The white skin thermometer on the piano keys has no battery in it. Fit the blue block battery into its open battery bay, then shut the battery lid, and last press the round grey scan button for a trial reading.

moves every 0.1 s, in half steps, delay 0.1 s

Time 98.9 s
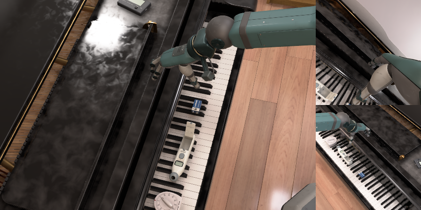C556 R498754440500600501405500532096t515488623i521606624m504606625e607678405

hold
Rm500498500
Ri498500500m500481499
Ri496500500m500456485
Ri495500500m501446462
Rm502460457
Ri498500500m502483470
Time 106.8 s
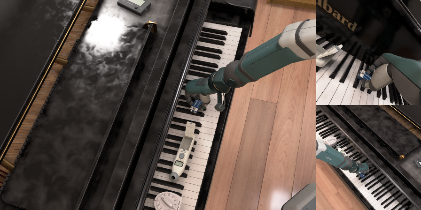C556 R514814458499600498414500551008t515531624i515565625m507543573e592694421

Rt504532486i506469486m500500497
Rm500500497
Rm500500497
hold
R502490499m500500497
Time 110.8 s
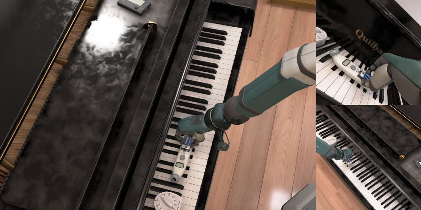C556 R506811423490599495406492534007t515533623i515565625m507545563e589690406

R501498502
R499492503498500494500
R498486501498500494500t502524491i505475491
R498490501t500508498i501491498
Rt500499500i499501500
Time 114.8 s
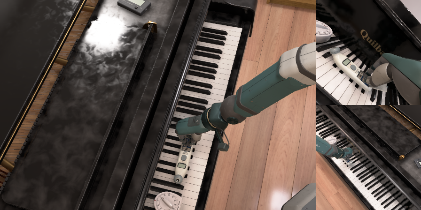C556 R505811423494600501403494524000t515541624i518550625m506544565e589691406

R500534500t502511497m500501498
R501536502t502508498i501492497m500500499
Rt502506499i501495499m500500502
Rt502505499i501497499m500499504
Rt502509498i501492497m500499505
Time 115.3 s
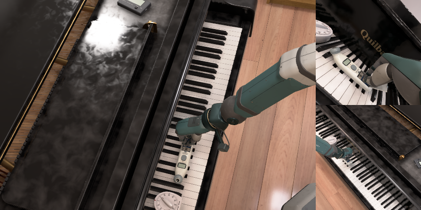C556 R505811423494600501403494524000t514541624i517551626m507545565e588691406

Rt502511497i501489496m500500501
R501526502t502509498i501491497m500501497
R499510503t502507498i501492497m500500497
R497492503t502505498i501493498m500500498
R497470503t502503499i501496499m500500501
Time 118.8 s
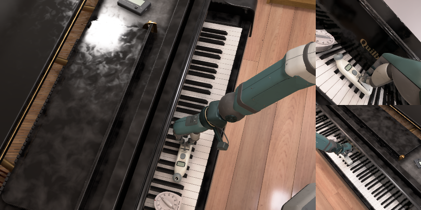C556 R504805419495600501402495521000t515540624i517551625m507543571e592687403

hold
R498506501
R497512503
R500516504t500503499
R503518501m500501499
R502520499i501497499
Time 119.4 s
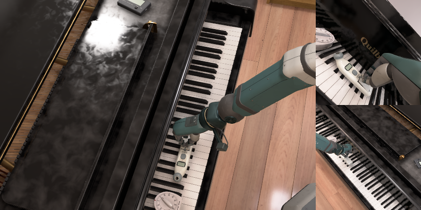C556 R504807420495600502402495522000t515539624i517551625m507543569e591688404

R502522499
R501524502
R503522501t500504499i500496499
R501524502
hold
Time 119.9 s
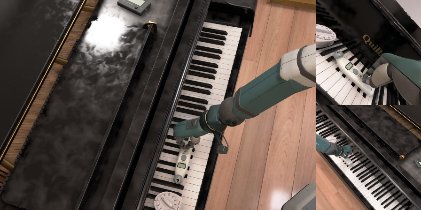C556 R504810419494600502403494522000t515539624i517551625m507544568e589690404

R501520502
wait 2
R501510502
R501494502
R498482494
R492474481500496500500t501504499
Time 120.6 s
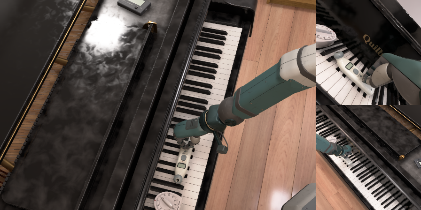C556 R504809419495600501402495522000t515539624i517551625m507544568e590690404

R489480468500494500500
R486492460500492500500
R489508468
R496522484
R500526496501498502500
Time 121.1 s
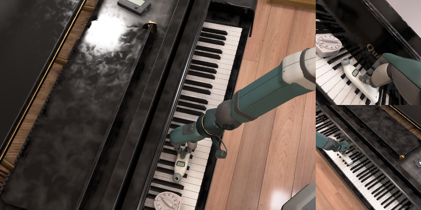C556 R501806413495600501402495517000t515539624i517551625m507544568e590689401

R504524498
R504518498500500500500i501494498
R502516499
hold
hold
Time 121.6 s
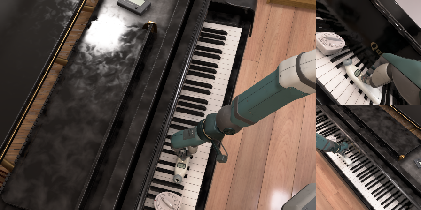C556 R502810411494600501401494516000t514540624i517550625m507544568e588691401

R500498500
R502482499
R513464499i500496499
R527454498501500502500i501496499
R552450490500500506500t501498500i500503501m500499502
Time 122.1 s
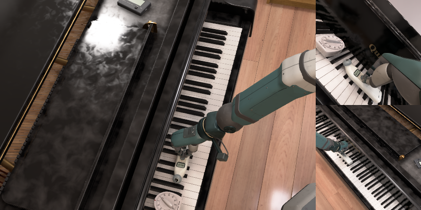C556 R502806411495600501401495516000t515539624i517550625m507544568e591688400

R574452485501500508500t500488500i498515501m500499504
R582454484501500508500t500481500i498521501m500500506
R574460485500500506500i498523500
R554472489502500504500i499512499
R534482493501498502500i500504499
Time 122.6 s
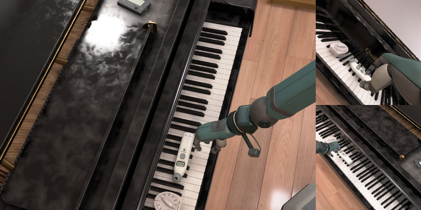C556 R520793407488599502402487516019t515523624i515570627m507544574e609675397

R516492496
R504498498500500500500
hold
hold
hold
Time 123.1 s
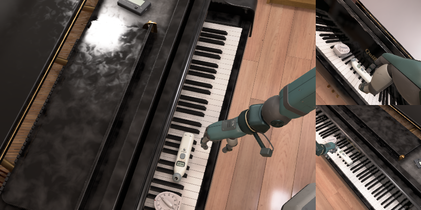C556 R525791406486599502402486515024t515520624i515574626m507544574e614673396

hold
hold
hold
hold
hold
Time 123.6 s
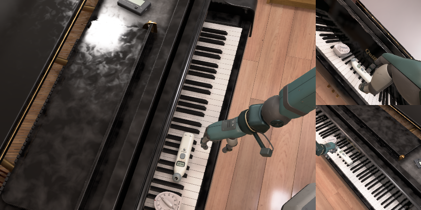C556 R524791406486599502402486515024t515520624i515574626m507544574e614673396

done
